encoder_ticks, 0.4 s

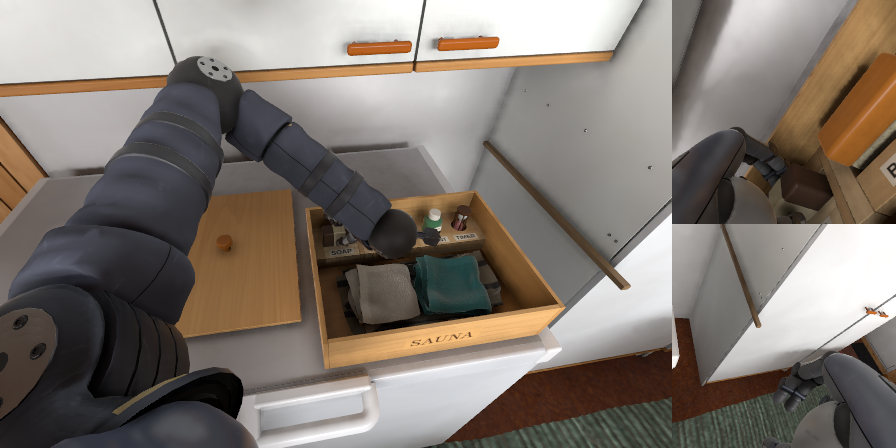R joints 89 79 -67 133 75 -84 53, 436 -296 233, 0 0 -100, 100 0 0, 32, tips 15 23 124, 24 70 125, 6 71 125, -10 40 66, -21 39 60. L joints 103 39 -129 118 51 -106 120, 485 316 67, -6 45 -89, -70 -65 -28, 24, tips 15 -25 124, 23 -63 125, 6 -65 125, -10 -43 56, -22 -42 51. Torso joints 715. Base. Head 37 45. Camera 117 48 544, 57 43 -71, 60 -80 0
3063,2952,1287,3566,2905,1090,2656,32,15,23,124,24,70,125,6,71,125,-10,40,66,-21,39,60,3223,2492,583,3389,2629,845,3416,24,15,-25,124,23,-63,125,6,-65,125,-10,-43,56,-22,-42,51,715,0,0,2048,2468,2559

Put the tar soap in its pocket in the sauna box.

3063,2952,1287,3566,2905,1090,2656,33,15,24,124,24,70,125,6,70,125,-10,40,66,-21,39,60,3222,2493,583,3389,2628,846,3416,26,15,-23,125,23,-65,125,6,-66,125,-10,-43,56,-22,-42,51,715,0,0,2048,2468,2559
